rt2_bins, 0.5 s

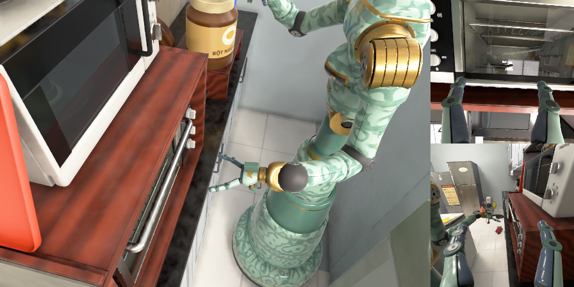R 353 -75 502, 2 100 -7, 100 -2 1, 83, tips 0 -50 96, 0 49 97. L 329 341 273, 97 0 -24, 0 100 0, 83, tips 0 50 97, 0 -49 97. Camera 277 748 834, 10 -66 -75, -97 -22 6

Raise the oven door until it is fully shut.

0 128 128 128 128 128 128 0 128 128 128 128 128 128 126 128 128 128 129 128 0 128 128 128 128 128 128
